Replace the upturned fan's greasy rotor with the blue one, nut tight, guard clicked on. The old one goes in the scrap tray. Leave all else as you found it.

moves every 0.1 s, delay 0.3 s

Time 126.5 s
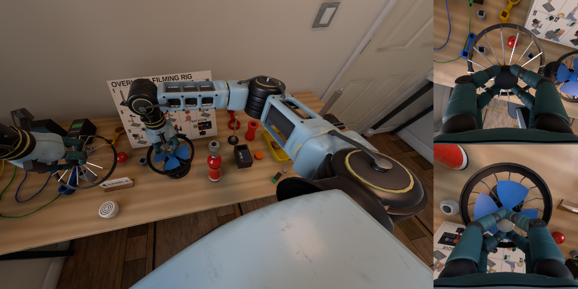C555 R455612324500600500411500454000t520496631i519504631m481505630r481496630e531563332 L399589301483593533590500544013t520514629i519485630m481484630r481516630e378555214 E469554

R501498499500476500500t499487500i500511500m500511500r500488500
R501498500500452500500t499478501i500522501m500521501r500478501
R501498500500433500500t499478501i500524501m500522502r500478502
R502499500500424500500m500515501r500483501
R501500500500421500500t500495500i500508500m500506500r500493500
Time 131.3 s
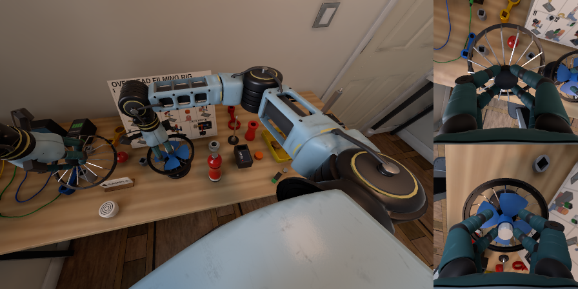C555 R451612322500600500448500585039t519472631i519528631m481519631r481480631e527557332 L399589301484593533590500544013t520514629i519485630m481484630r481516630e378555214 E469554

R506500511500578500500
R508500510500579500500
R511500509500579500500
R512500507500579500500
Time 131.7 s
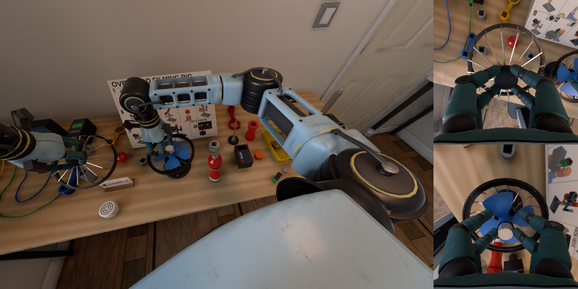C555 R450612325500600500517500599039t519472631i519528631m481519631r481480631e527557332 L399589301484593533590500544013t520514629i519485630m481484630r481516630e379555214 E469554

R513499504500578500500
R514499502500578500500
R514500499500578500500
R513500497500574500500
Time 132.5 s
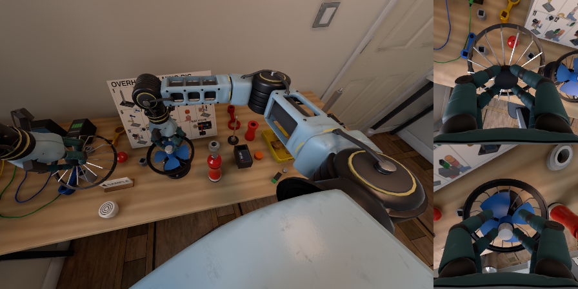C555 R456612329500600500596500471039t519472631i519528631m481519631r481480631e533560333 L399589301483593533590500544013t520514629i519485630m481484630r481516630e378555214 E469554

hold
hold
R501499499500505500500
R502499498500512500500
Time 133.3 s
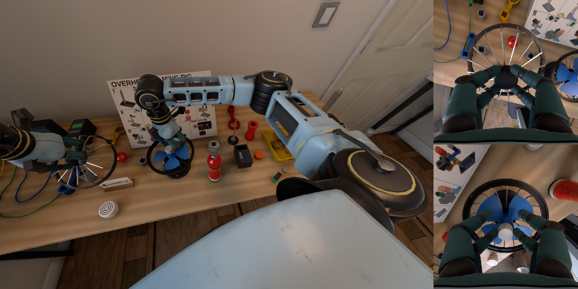C555 R458612328500600500580500440039t519472631i519528631m481519631r481480631e534560333 L399589301483593533590500544013t520514629i519485630m481484630r481516630e378555214 E469554

R503499496500525500500
R502499498500515500500
hold
hold
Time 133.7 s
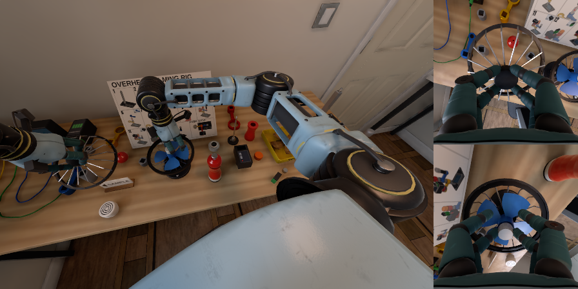C555 R459612327500600500559500419039t519472631i519528631m481519631r481481631e535560333 L399589301483593533590500544013t520514629i519485630m481484630r481516630e378555214 E469554

hold
hold
R501499499500505500500
R501499498500511500500
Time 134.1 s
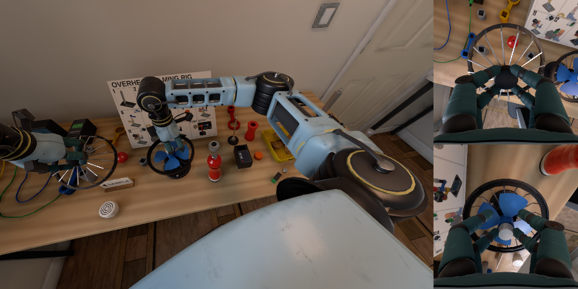C555 R459612327500600500549500413039t519472631i519528631m481519631r481481631e535561333 L399589301483593533590500544013t520514629i519485630m481484630r481516630e378555214 E469554

R502499496501521500500
R502499495501529500500
R502499494500534501500
R501499494500536501500
R501499494500537501500
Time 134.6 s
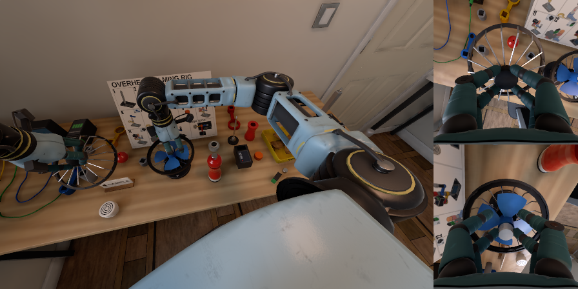C555 R459612326500600500540500409039t519472631i519528631m481519631r481482631e535561333 L399589301483593533590500544013t520514629i519485630m481484630r481516630e378555214 E469554

R501499494500536500500
R501499495500527500500
hold
hold
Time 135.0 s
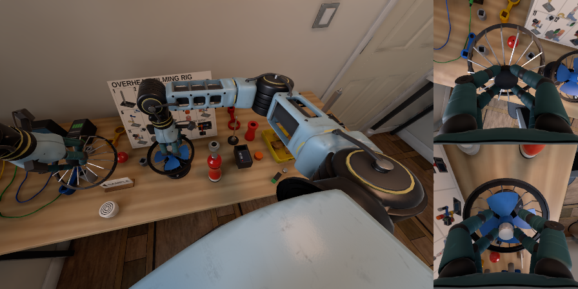C555 R460612325500600500504500400039t519472631i519528631m481519631r481482631e536562333 L399589301483593533590500544013t520514629i519485630m481484630r481516630e378555214 E469554

hold
hold
hold
R499500499500505500500
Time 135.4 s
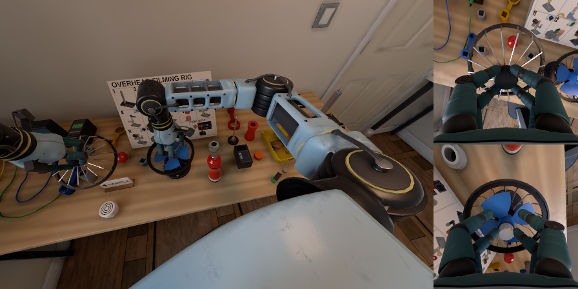C555 R460612324500600500482500402039t519472631i519528631m481519631r481481631e535562333 L399589301483593533590500544013t520514629i519485630m481484630r481516630e378555214 E469554

R499500498500511500500
R498500497500520500500
R497499496500528501500
R496499496500533501500
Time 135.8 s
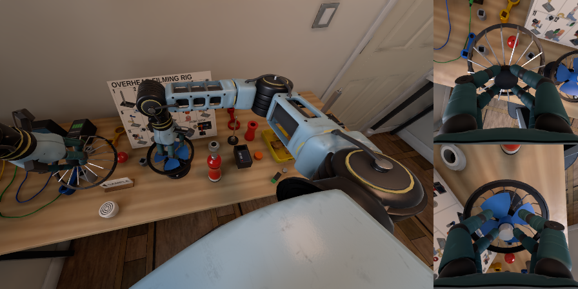C555 R460612323500600500480500402039t519472631i519528631m481519631r481481631e535562333 L399589301483593533590500544013t520514629i519485630m481484630r481516630e378555214 E469554

R495499496500534501500
R495499498500526500500
hold
hold
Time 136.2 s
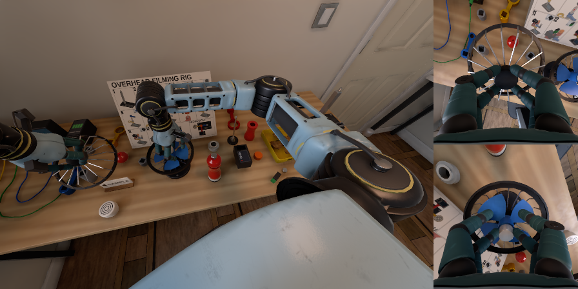C555 R460612323500600500460500408039t519472631i519528631m481519631r481482630e534563333 L399589301483593533590500544013t520514629i519485630m481484630r481516630e378555214 E469554

hold
hold
hold
Rm500487496r500512496
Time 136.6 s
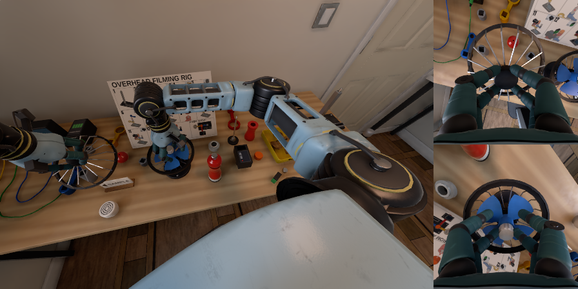C555 R459612321501600500437500422039t519472631i519528631m481519631r481482630e534564333 L399589301483593533590500544013t520514629i519485630m481484630r481516630e378555214 E469554

Rm500501500r500501500
Rt500498500i500502500m500502500r500498500
R500500501501497501500t500501500i500499500
R502500502501480500500t500501500i500499500
R504500505500461500500t500501500i500499500
R505499507500446500500
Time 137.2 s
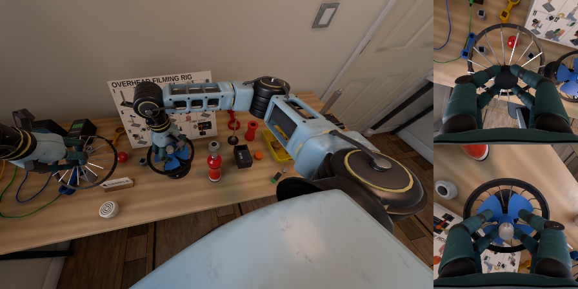C555 R459612322500600500437500422040t519472631i519528631m481522631r481480631e534564333 L399589301483593533590500544013t520514629i519485630m481484630r481516630e378555214 E469554

R504499509500439500500
R502500509500436500500
R501500510500435500500
R499499509500435500500
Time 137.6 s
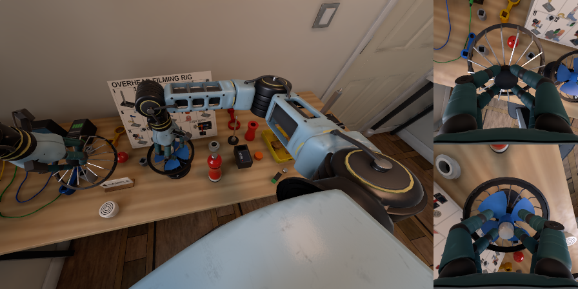C555 R459612323500600500472500404038t519473631i519527631m481522631r481479631e535563333 L399589301483593533590500544013t520514629i519485630m481484630r481516630e378555214 E469554

R497499509500438500500
R498499506500455500500
R499499503500474500500
hold
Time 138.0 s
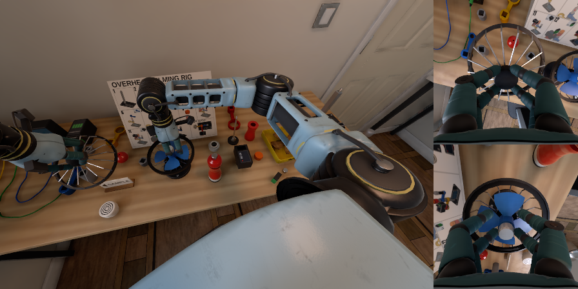C555 R459612326500600500533500406038t519473631i519527631m481522631r481479631e536561333 L399589301483593533590500544013t520514629i519485630m481484630r481516630e378555214 E469554

hold
R501500499r500501500
Rr500502500
Rm500492500r500500501
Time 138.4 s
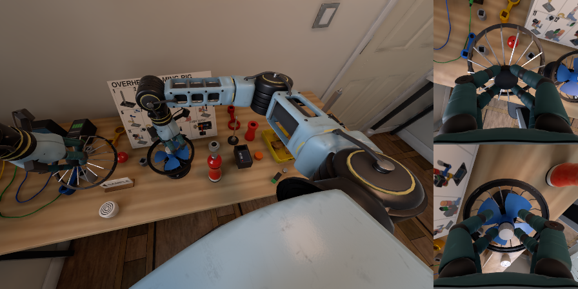C555 R459612328500600500567499426038t519473631i519527631m481522631r481479631e535561333 L399589301483593533590500544013t520514629i519485630m481484630r481516630e378555214 E469554

Rm500476492
Rm500475489r500508500
Rm500476489r500525490
Rr500527489
hold
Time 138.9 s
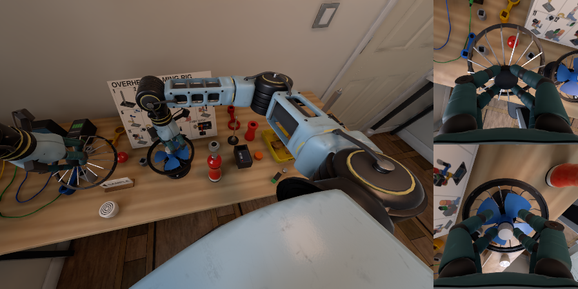C555 R459612328500600500567499426038t519473631i519527631m481519631r481478631e535561333 L399589301483593533590500544013t520514629i519485630m481484630r481516630e378555214 E469554

Rr500524490
Rr500523490
hold
hold
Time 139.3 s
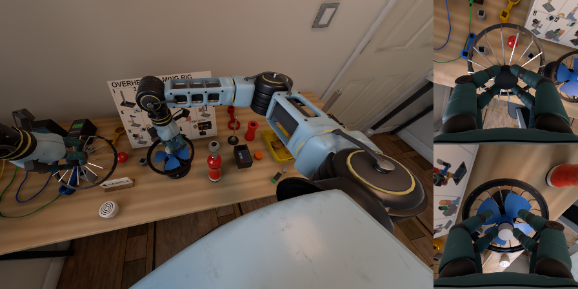C555 R459612328500600500567500426038t519473631i519527631m481518631r481480631e535561333 L399589301483593533590500544013t520514629i519485630m481484630r481516630e378555214 E469554

R501499499501505500500
R501499498501510500500
R502499497500519500500
R503499496500526501500
R503499495500531501500e503498501
R502499494500532501500e502498501
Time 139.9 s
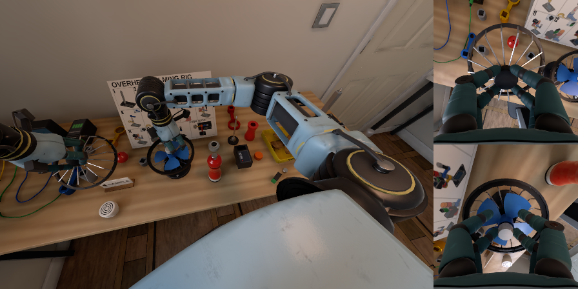C555 R459612328500600500565500424038t519473631i519527631m481518631r481480631e535561333 L399589301483593533590500544013t520514629i519485630m481484630r481516630e378555214 E469554

R500499495500524500500e499499500
hold
hold
hold
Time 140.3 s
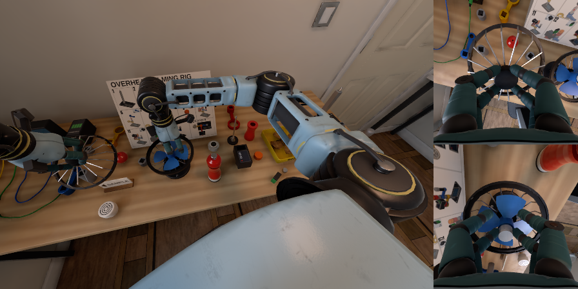C555 R460612326500600500536500407038t519473631i519527631m481518631r481482631e535560333 L399589301483593533590500544013t520514629i519485630m481484630r481516630e377555214 E469554

hold
hold
R496499497500509501500
R497499495500517501500
R497499494500526501500
